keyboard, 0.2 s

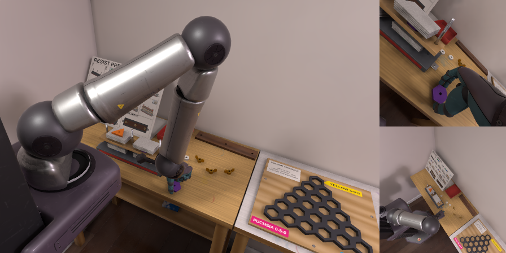R 0 685 632, 0 100 0, 29 0 96, 44, tips 15 15 125, 24 74 126, 6 75 126, -10 40 66, -21 40 59. Base. Camera 700, 5 56 83, 100 -8 0

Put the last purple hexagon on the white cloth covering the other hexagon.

> r1 x18 thumb -1 -4 0 middle 0 1 0
